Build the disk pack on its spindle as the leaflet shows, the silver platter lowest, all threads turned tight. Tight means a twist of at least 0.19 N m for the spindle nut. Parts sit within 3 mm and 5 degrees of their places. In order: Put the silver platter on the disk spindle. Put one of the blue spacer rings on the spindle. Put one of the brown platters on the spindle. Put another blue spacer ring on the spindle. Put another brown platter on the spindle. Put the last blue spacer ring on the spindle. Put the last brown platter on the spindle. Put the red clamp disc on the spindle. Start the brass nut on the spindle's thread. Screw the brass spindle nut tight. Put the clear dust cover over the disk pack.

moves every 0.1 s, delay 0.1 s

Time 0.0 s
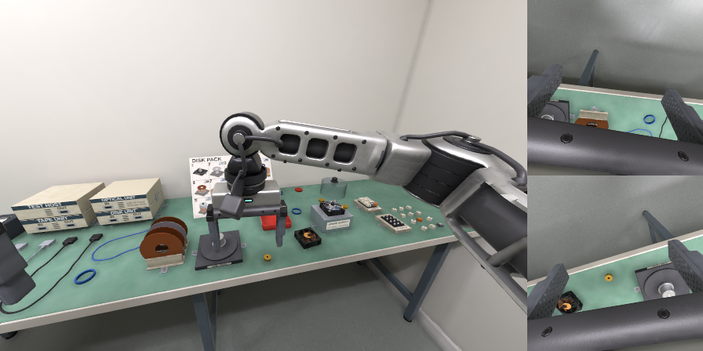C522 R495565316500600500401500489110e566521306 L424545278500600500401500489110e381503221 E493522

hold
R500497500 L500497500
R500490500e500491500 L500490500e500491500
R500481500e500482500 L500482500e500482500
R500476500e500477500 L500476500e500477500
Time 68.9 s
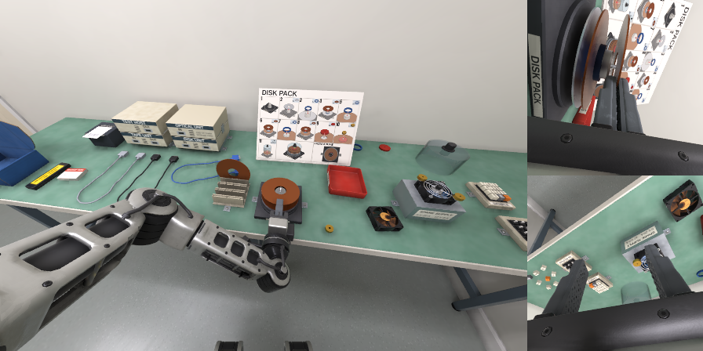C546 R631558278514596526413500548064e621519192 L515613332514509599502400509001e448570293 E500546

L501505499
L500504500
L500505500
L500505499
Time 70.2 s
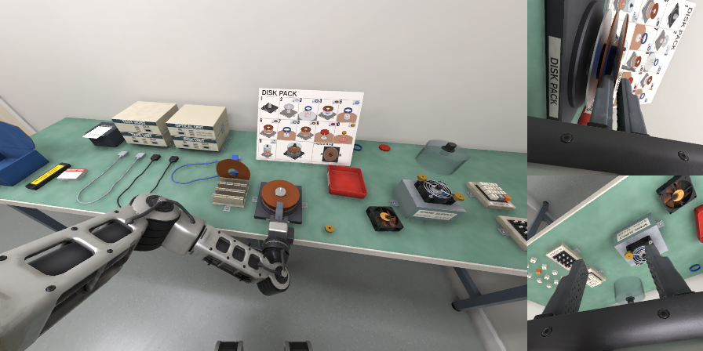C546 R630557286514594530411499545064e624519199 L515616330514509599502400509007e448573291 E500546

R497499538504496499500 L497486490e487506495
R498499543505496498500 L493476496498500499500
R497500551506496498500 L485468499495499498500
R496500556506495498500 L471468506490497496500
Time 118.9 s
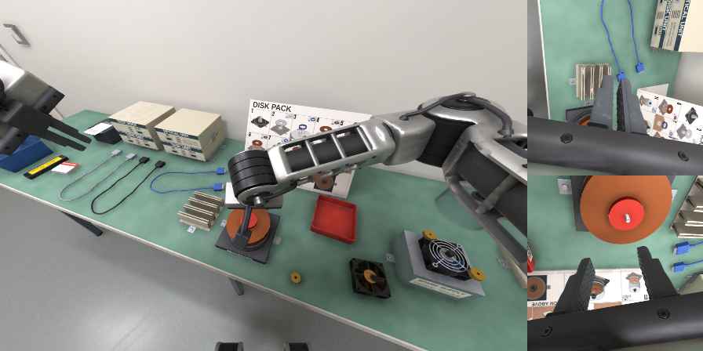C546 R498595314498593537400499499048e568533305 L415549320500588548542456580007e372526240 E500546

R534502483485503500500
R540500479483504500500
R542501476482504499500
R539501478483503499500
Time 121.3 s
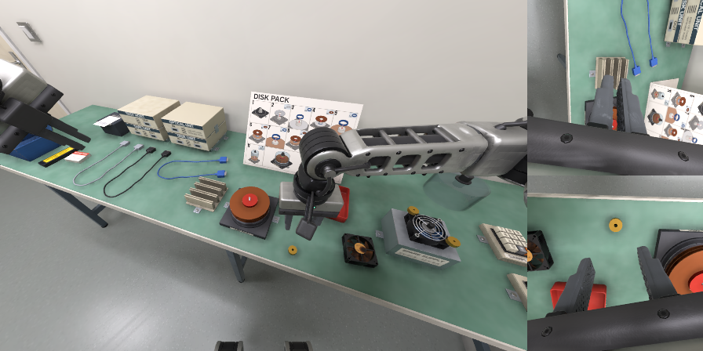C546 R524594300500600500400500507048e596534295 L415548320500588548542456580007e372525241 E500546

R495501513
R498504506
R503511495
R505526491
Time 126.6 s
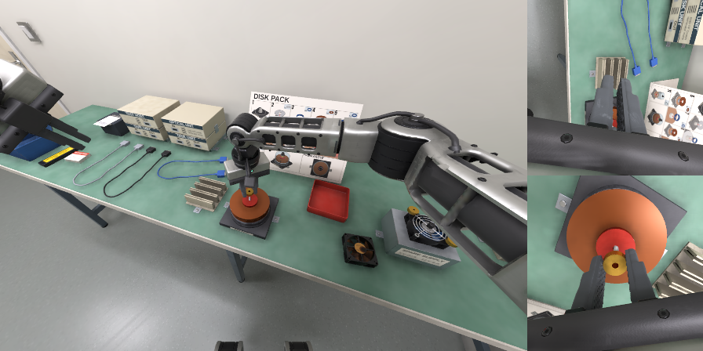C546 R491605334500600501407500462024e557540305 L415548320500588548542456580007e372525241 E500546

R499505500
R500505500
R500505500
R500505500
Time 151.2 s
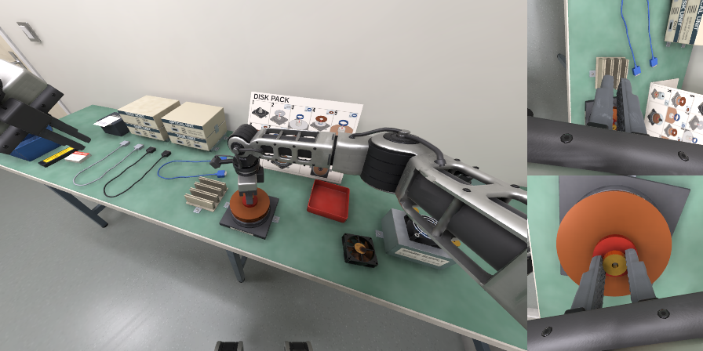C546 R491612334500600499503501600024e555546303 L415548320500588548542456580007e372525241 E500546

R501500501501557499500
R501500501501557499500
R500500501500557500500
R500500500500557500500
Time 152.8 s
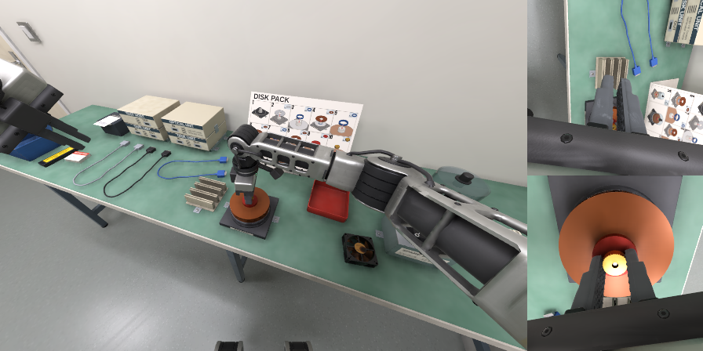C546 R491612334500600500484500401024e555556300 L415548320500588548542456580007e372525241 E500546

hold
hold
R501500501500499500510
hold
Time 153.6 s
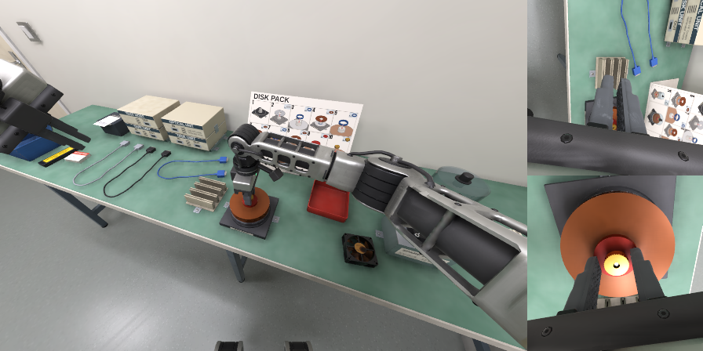C546 R491612334500600500480500402034e555557300 L415548320500588548542456580007e372525241 E500546

R499500500500456500500
R500500500500445500500
R500500500500443500500
R500500500500443500500
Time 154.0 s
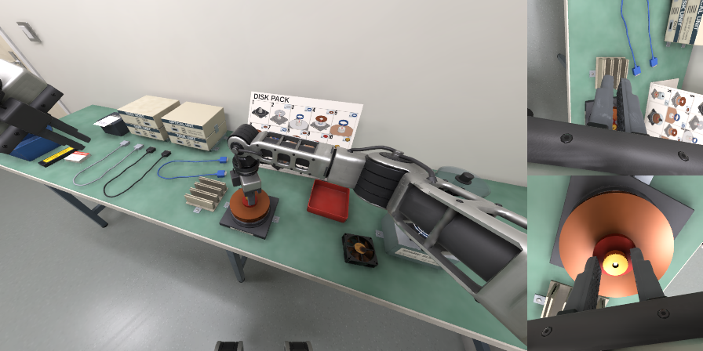C546 R491612334500600500541500409034e555554301 L415548320500588548542456580007e372525241 E500546

R500500500500443500500
R500500500499443500500
R500500500500443500500
R500500500500443501500
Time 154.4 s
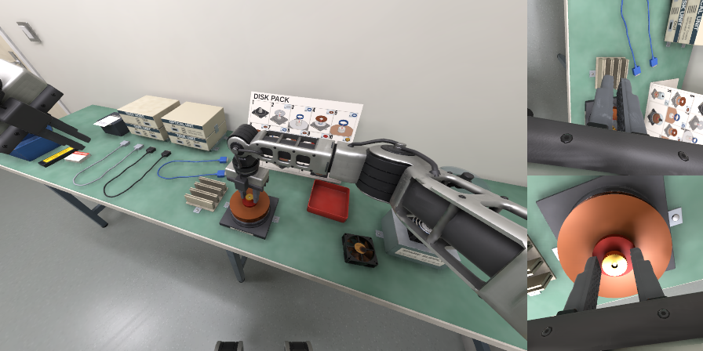C546 R491612334501600499595499469034e555551302 L415548320500588548542456580007e372525241 E500546

R501500500500443500500
R500499500500443500500
R499500500500443500500
R500500500499443500500
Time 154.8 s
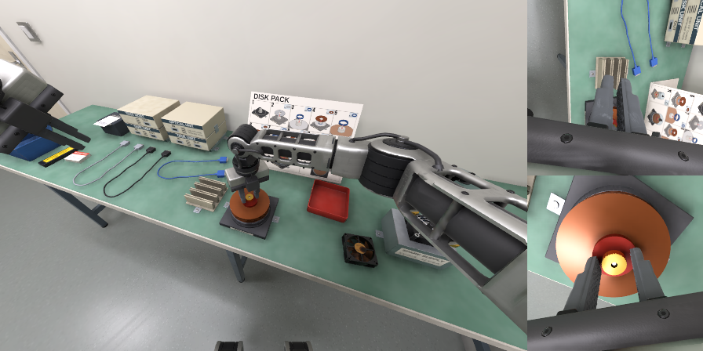C546 R491612334500600500587500550034e556549303 L415548320500588548542456580007e372525241 E500546

R500500500499443500500
R500500500500443500500
R500500500500443501500
R500500500500443500500
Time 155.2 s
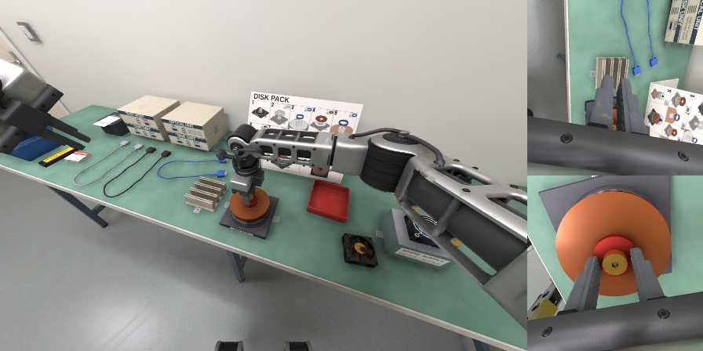C546 R491612334501600500521500598034e555546303 L415548320500588548542456580007e372525241 E500546

R500500500500443500500
R500500500499443500500
R500500500499444500500
R500500500500443500500
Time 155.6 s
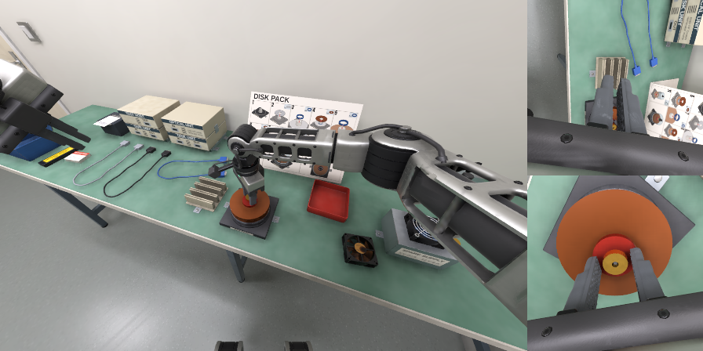C546 R491612334501600500442501582034e555545304 L415548320500588548542456580007e372525241 E500546

R500500500500443500500
R500500500500443500500
R500500500499443500500
R500500500499443500500
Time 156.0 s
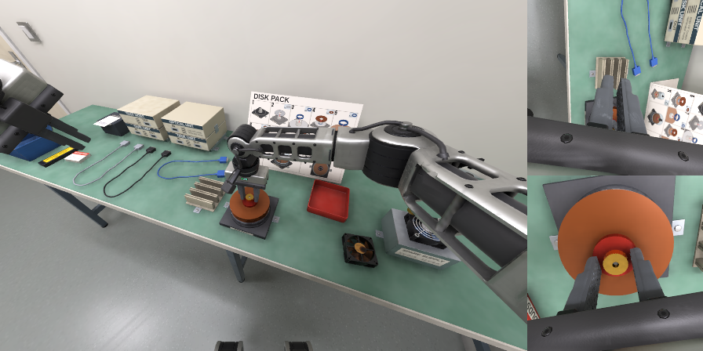C546 R491612334501600500401501512034e555543304 L415548320500588548542456580007e372525241 E500546

R500500500500443500500
R500500500500443501500
R500500500499447500500
R500500501500466500500
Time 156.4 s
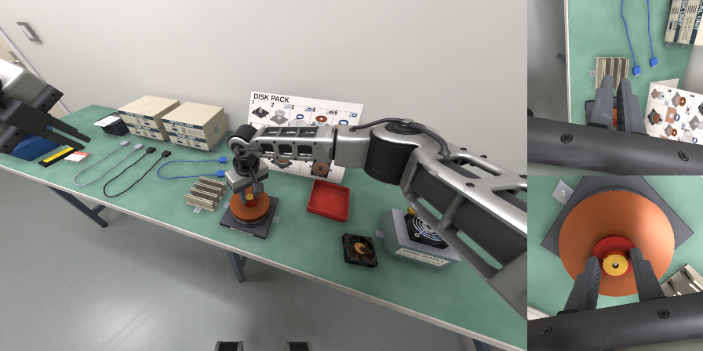C546 R491612334500600500424500435034e555542304 L415548320500588548542456580007e372525241 E500546

R500500500500487500500
hold
R500500500500500500466
hold
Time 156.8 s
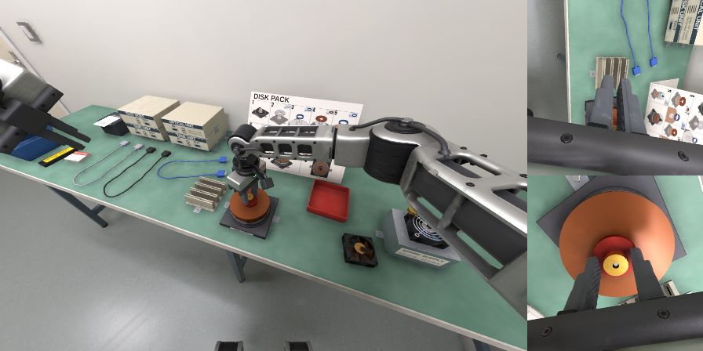C546 R491612334500600500439500421034e555542304 L415548320500588548542456580007e372525241 E500546

hold
hold
R500500501500504500500
R500500501500524500500
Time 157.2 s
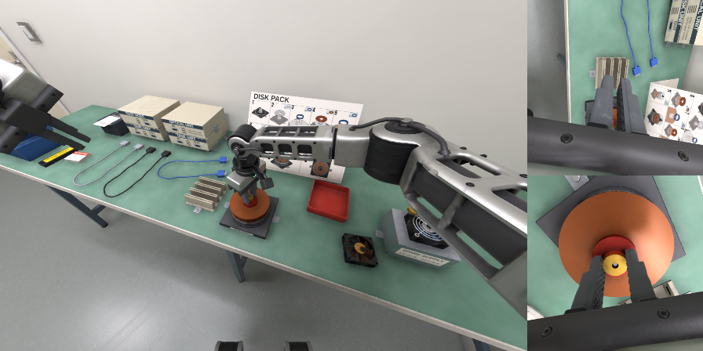C546 R491612334500600499438500421024e555542304 L415548320500588548542456580007e372525241 E500546

R500500501500545500500
R500500501500555500500
R500500501501557499500
R500500501501557499500
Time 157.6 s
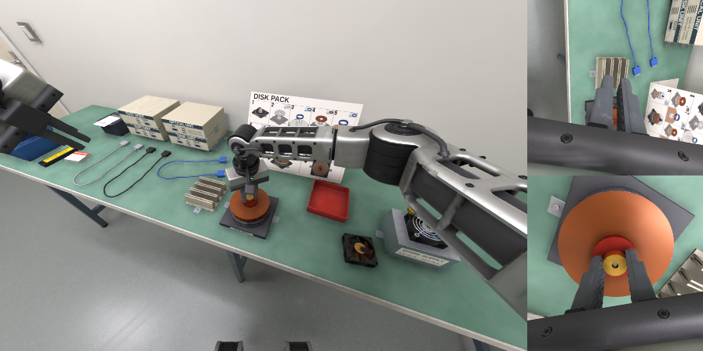C546 R491612334500600499404500472024e555542304 L415548320500588548542456580007e372525241 E500546

R501500501500558499500e502506498
R501500501500558500500
R501500501500558500500
R501500501501557499500
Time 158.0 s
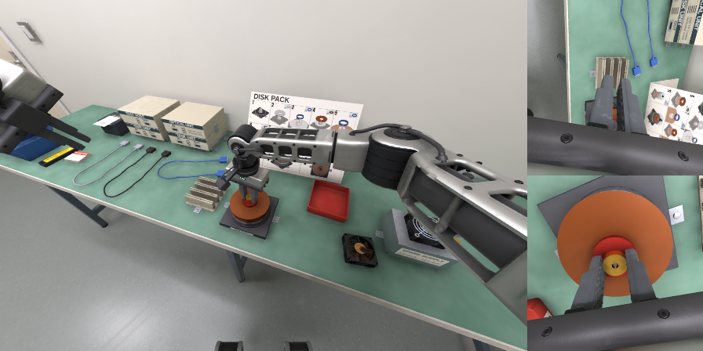C546 R491612334500600499415500553024e555544304 L415548320500588548542456580007e372525241 E500546

R501500501501557499500
R501500501500557499500
R501500501500557500500
R501500501500557500500
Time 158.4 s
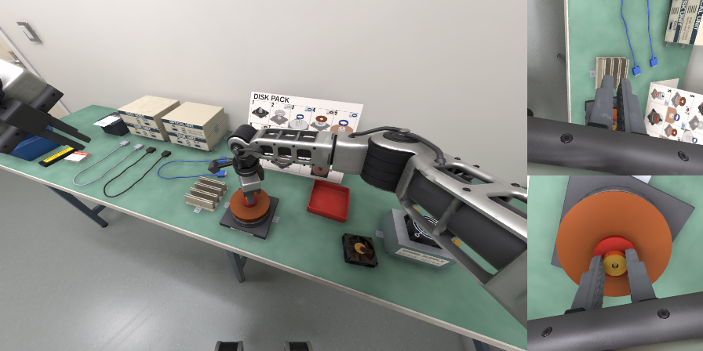C546 R491612334500600499482501598024e555546304 L415548320500588548542456580007e372525241 E500546

R501500500500558499500
R501500500500558499500
R501500500500557499500
R501500500501557500500
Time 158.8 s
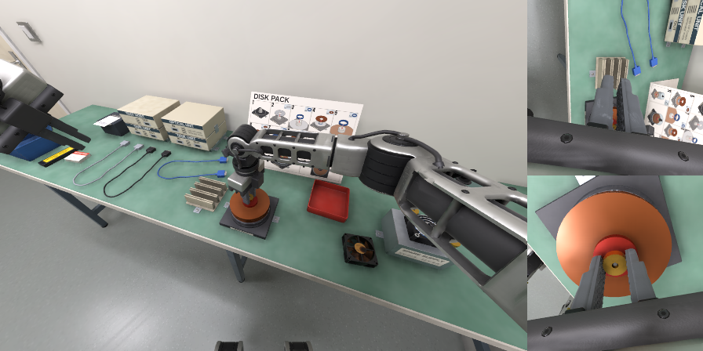C546 R491612334500600499560500580024e555547303 L415548320500588548542456580007e372525241 E500546

R500500501501558500500
R500500501500558500500
R500500501500557499500
R501500501500557499500
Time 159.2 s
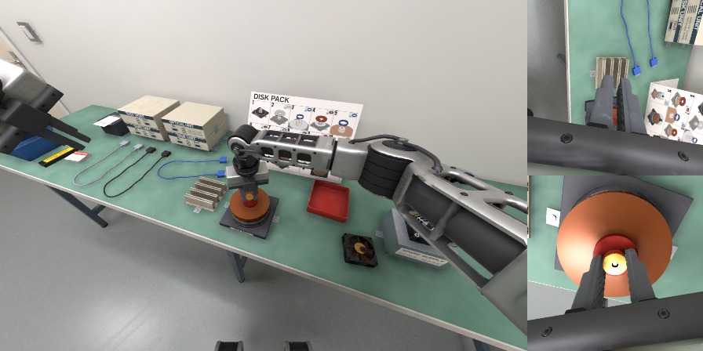C546 R491612334500600499600500509023e556549303 L415548320500588548542456580007e372525241 E500546

R501500501501558500500
R501500501501558500500e499509498
R501500501500558499500
R501500501500558499500
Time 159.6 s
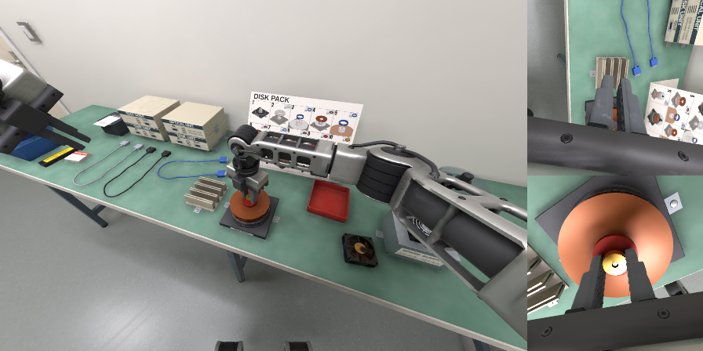C546 R491612334500600500574500433023e555552302 L415548320500588548542456580007e372525241 E500546

R501500500500558500500
R501500500500558500500
R501500500500554500500
R501500500500535499500
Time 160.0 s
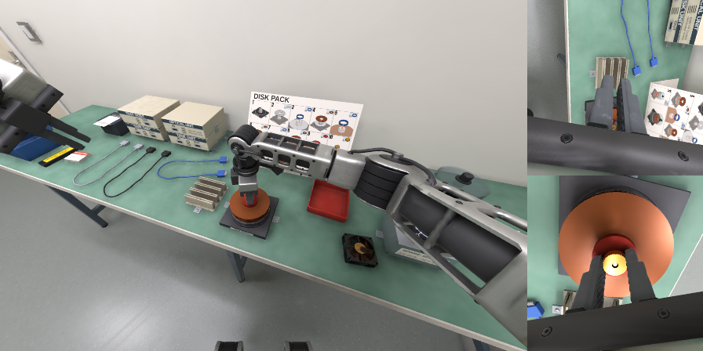C546 R491612334500600500501500400024e555555301 L415548320500588548542456580007e372525241 E500546

hold
R499500501500503500500
hold
R499500501500501500510
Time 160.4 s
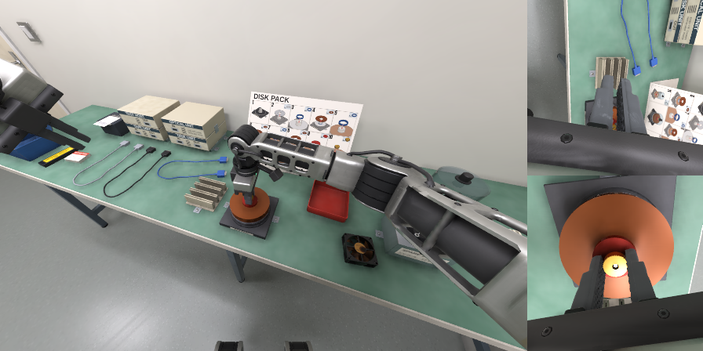C546 R491612334501600499480499402024e555556300 L415548320500588548542456580007e372525241 E500546

R499500501500500500509
hold
hold
R500500499500497500500
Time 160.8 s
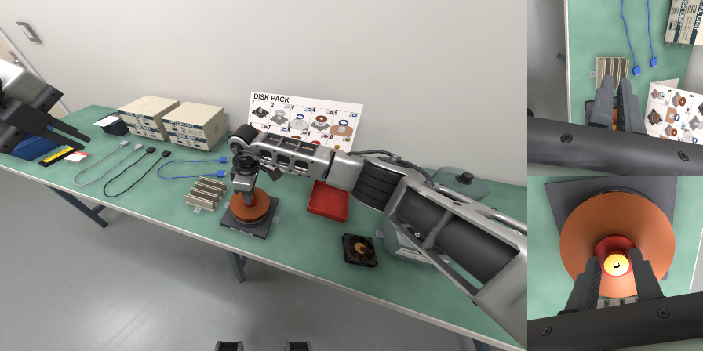C546 R491612334501600499480499402033e554556300 L415548320500588548542456580007e372525241 E500546

R500500500500478500500
R500500500500458500500
R500500500500447501500
R500500500500449501500
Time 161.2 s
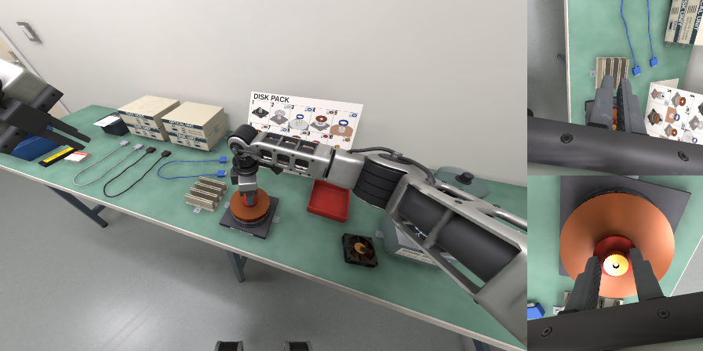C546 R491612334501600500520500402033e555555301 L415548320500588548542456580007e372525241 E500546

R500500500500468500500
R500500500500488500500
hold
R500500500500500500467
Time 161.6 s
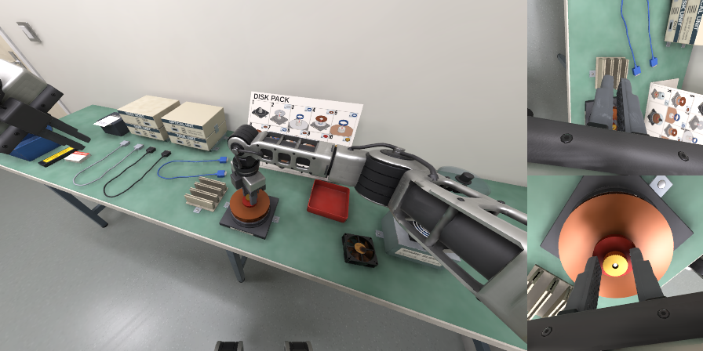C546 R491612334500600500556500417033e555553301 L415548320500588548542456580007e372525241 E500546

hold
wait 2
R500500500500502500500
R500500500500511500500
R500500500500522500500
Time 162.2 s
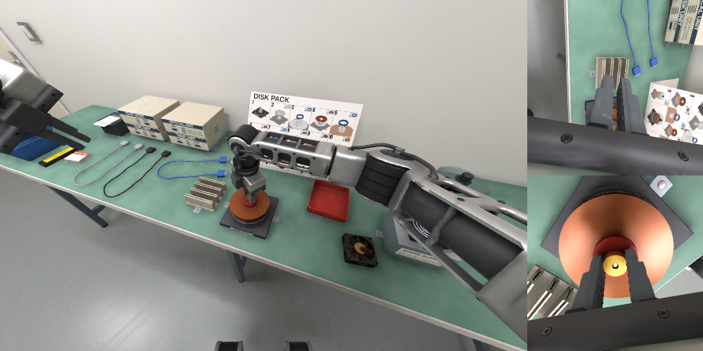C546 R491612334500600500556500417023e555553301 L415548320500588548542456580007e372525241 E500546

R500500500500528500500
R500500500500528500500
R500500500500528500500
R499500500500528500500
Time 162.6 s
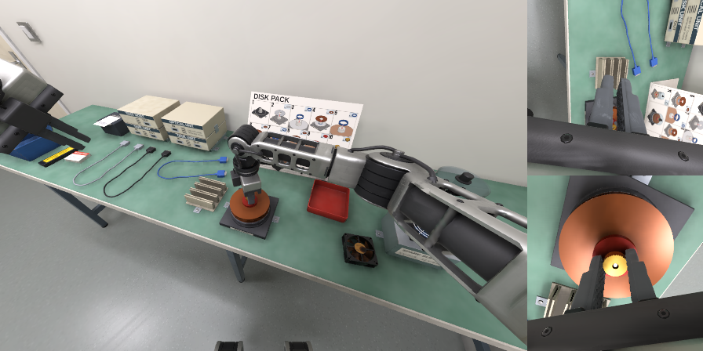C546 R491612334500600500525500403024e555554301 L415548320500588548542456580007e372525241 E500546

R499500500500528500500
R500500501500526500500
R500500501500517500500
hold
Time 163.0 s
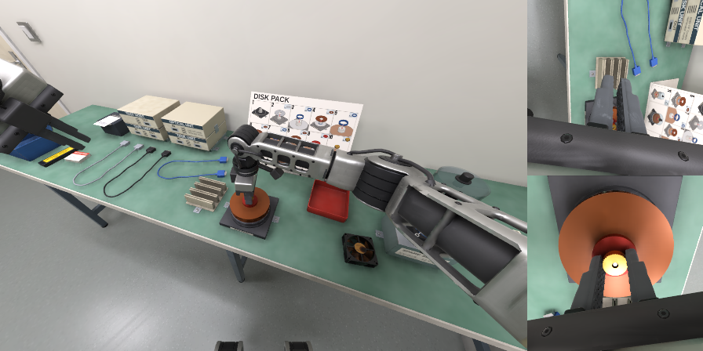C546 R491612334500600500486500401024e555556300 L415548320500588548542456580007e372525241 E500546

hold
R500500500500501500516
hold
hold
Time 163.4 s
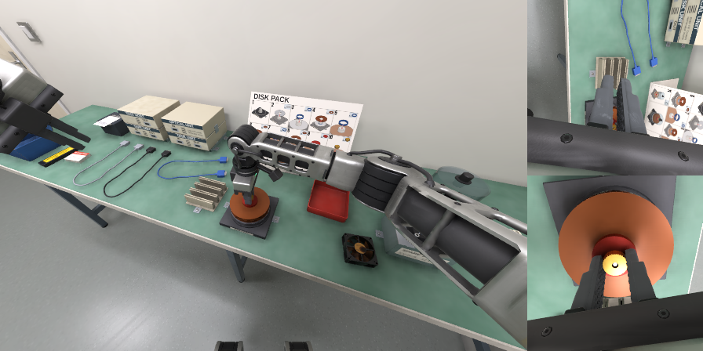C546 R491612334500600499480500402029e555556300 L415548320500588548542456580007e372525241 E500546

hold
R501498500
R500486500500499500500
R500473500500498500500
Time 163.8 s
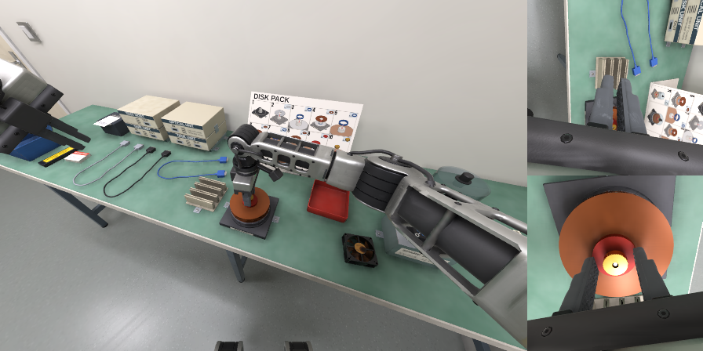C546 R491611334500600499480499402040e555556300 L415548320500588548542456580007e372525241 E500546

R500471500499497500500
R502477499499495500520
R509480496498491500500
R519479493497486501500
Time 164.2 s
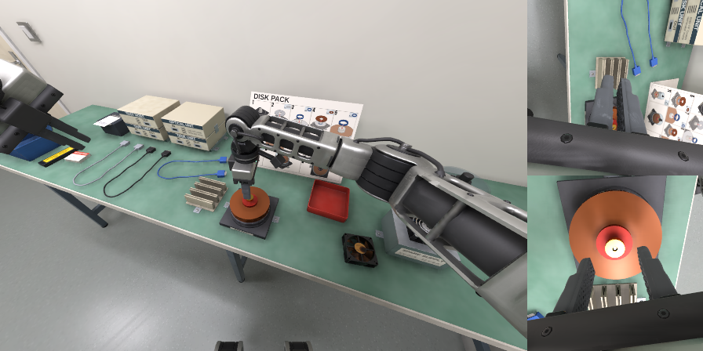C546 R492600334500600499486499401060e556551302 L415548320500588548542456580007e372525241 E500546

R532484489497483501500
R542490485496482501500
R548495482496482501500
R551498481496481501500
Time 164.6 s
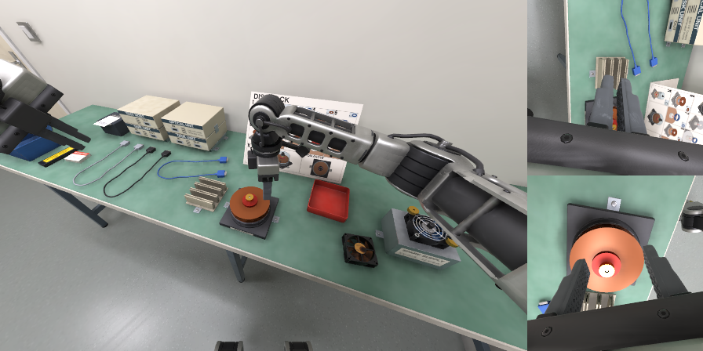C546 R506594328499600494511494401060e569549302 L415548320500588548542456580007e372525241 E500546

R553500480496481501500
R554500480495481501500e549492482
R553500481495482501500e547489479
R553500481496482501500
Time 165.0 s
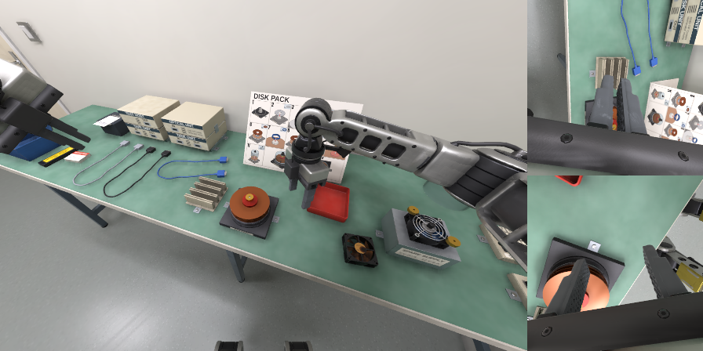C546 R529594320500599488538489408060e590549295 L415548320500588548542456580007e372525241 E500546

R553500480496481501500
R554500481496481501500
R553500481496481501500
R553500481496481500500
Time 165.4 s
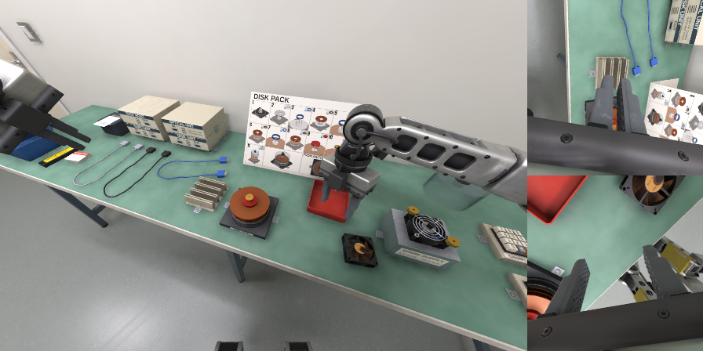C546 R551594312502599483561486422060e608546283 L415548320500588548542456580007e372525241 E500546

R553500481496481500500
R554499481496481501500
R554499481496481501500
R553500481496481501500
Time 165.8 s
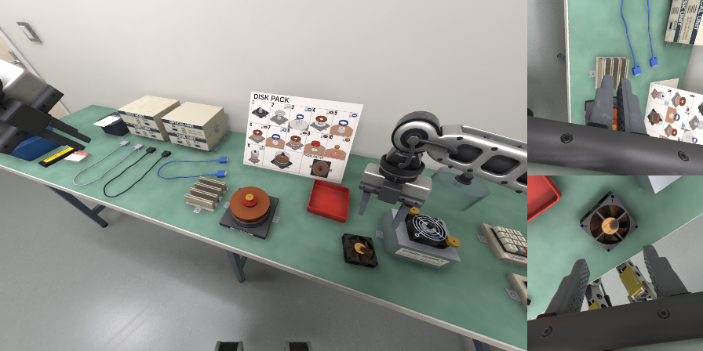C546 R574594303506598479581483443060e621541267 L415548320500588548542456580007e372525241 E500546

R553500481496481501500
R553499481496481501500
R553499480496481501500
R553500480496481501500
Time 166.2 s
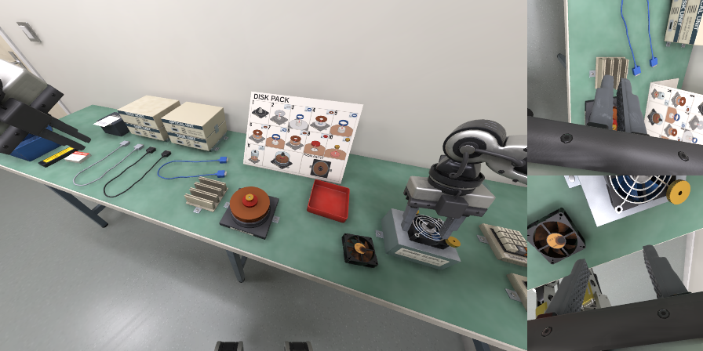C546 R597594295510596476593482468060e629535250 L415548320500588548542456580007e372525241 E500546

R552500479496481501500
R552499479496481501500
R552499479496481501500
R551500479496481501500
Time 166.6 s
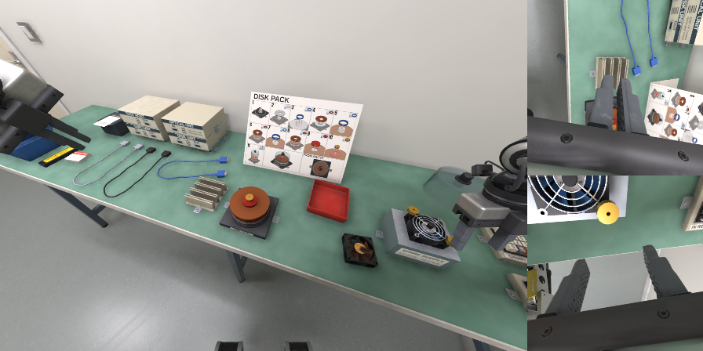C546 R619593286515595474598483496060e632529235 L415548320500588548542456580007e372525241 E500546

R551499478497481501500
R551499478497481501500
R552499478496480501500
R551500479496480501500e497493482
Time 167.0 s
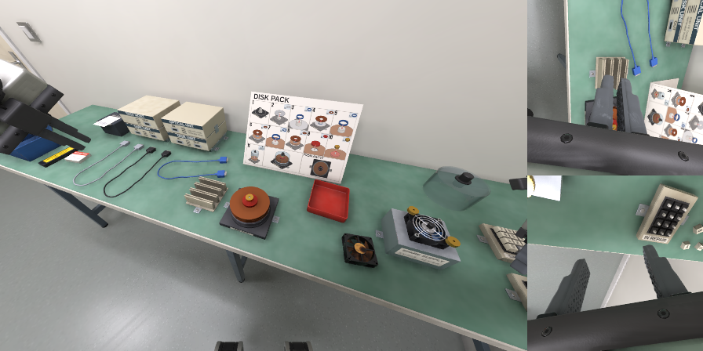C546 R641593277521594474596485524060e631522223 L415548320500588548542456580007e372525241 E500546

R551500479496481501500
R551500478496481501500
R551499478496481501500
R551499479497481501500
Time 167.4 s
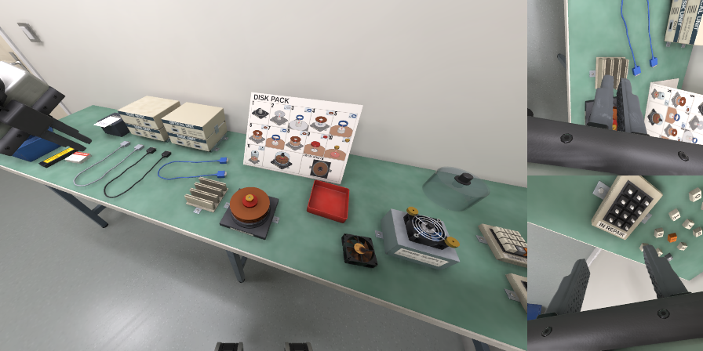C546 R663594267526593475586489550060e630520216 L415549320500588548542456580007e372525240 E500546

R551499479497481501500
R551499478496480500500
R551499479496480500500e500503500
R551500479496481501500e501508503
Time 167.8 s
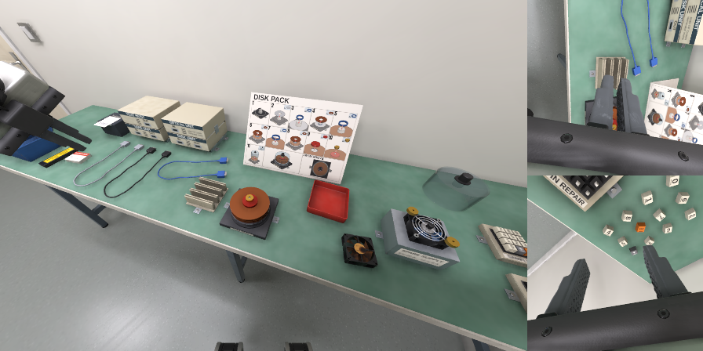C546 R685593258532592478569493572060e629518214 L415549320500588548542456580007e372525240 E500546

R550500480496481501500
R548500480496482501500
R539500484497485501500
R528499489498489500500
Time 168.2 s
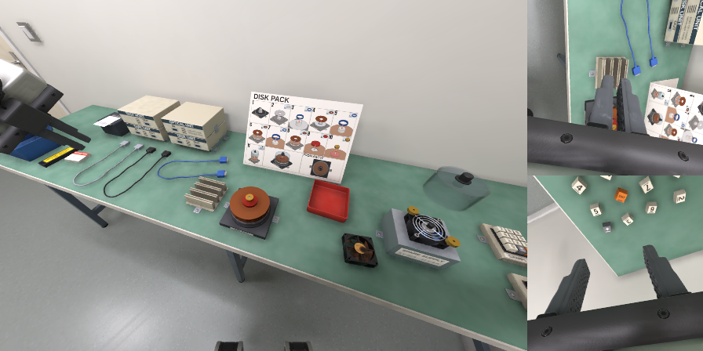C546 R706593249535592482548499588060e630521217 L415548320500588548542456579007e372525241 E500546

R514500495499494500500
R504500499
hold
hold
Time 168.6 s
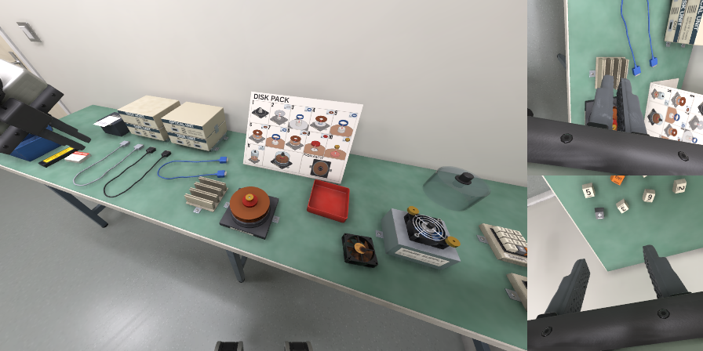C546 R711592247536592484541500591060e631523221 L415548320500588548542456580007e372525241 E500546

B500500501
B503500509
B509500523
R499500503500499500500 B516501539
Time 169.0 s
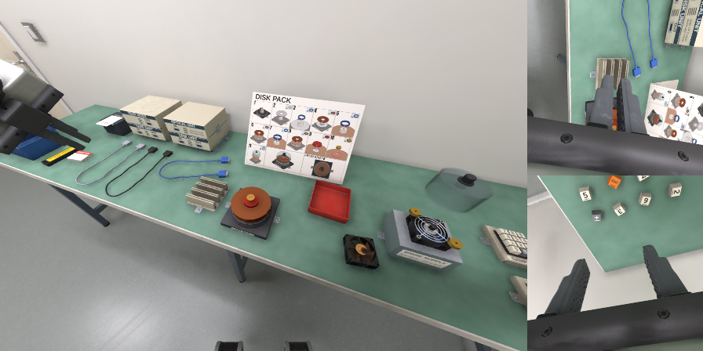C546 R711593247536592484541500591060e631523219 L415548320500588548542456579007e372525242 E500546

L499501501 B522501553
R500500503 B526501563
L499500500 B528501569
R500500501 L499500500 B529502570
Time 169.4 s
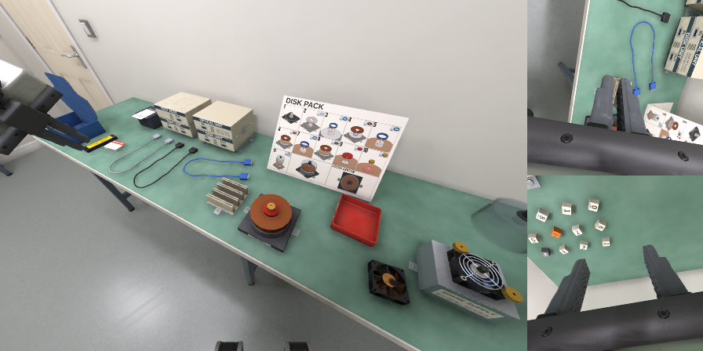C546 R711593248536592484540500592060e631523216 L414548320500588548542456580007e373525242 E500546

B527502567
B524502560
B519501549
L501500499 B514500535
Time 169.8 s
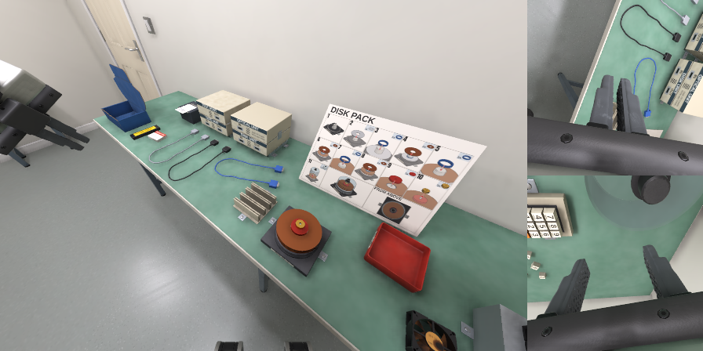C546 R711592248536592484540500591060e631523217 L414548320500588548542456579007e373525241 E500546

R500500498 L501500500 B507500518
R500500497
R501500496 L501499500
hold
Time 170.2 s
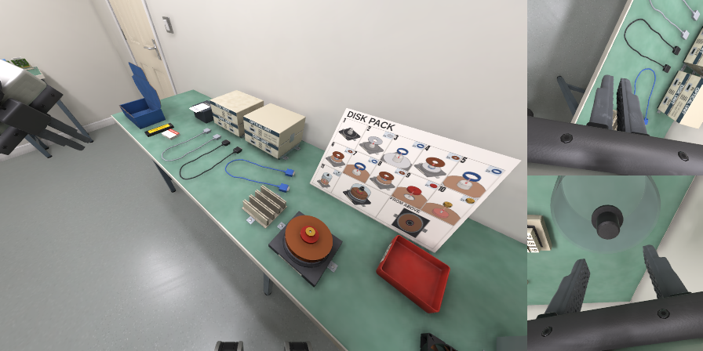C546 R711592247536592484540500591060e631523221 L414548320500588548542456580007e372525240 E500546

hold
hold
hold
hold
hold
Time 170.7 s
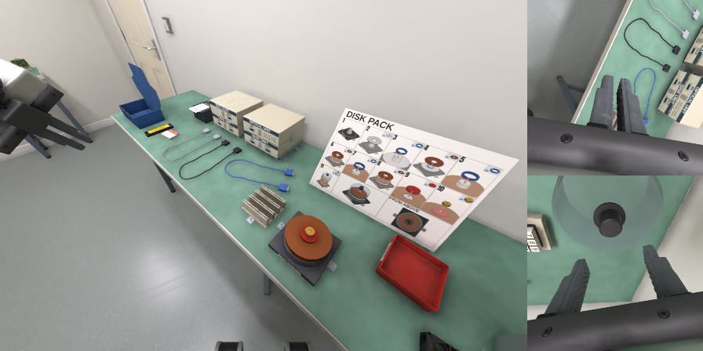C546 R711592247536592484540500591060e631523221 L415548320500588548542456580007e372525241 E500546

E491500
E469498
E436495
E403491
E375488
